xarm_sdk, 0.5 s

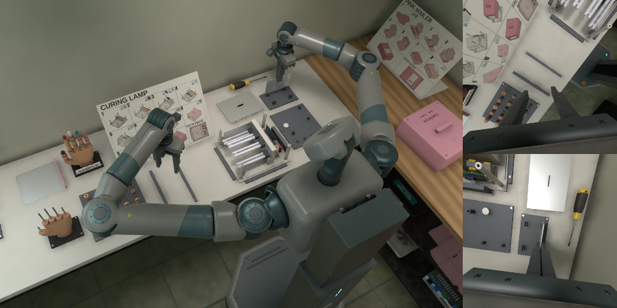R 723 -291 106, 0 0 -100, 100 0 0, 1. L 454 362 186, 0 0 -100, -74 -67 0, 60. Base. Camera -354 589 1464, 49 -30 -82, -47 -88 4
right.set_servo_cartesian([723.0, -291.5, 106.3, 179.9, 0.1, 89.9])
right.set_gripper_position(6)
left.set_servo_cartesian([454.4, 362.5, 186.4, 179.9, 0.1, -47.9])
left.set_gripper_position(398)
base.move(0.0, 0.0, 0.0)

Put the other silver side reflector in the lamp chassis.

right.set_servo_cartesian([662.0, -234.8, 176.6, 179.9, 0.1, 89.9])
right.set_gripper_position(0)
left.set_servo_cartesian([454.1, 362.5, 186.5, 179.9, 0.0, -47.9])
base.move(0.0, -0.1, 0.0)
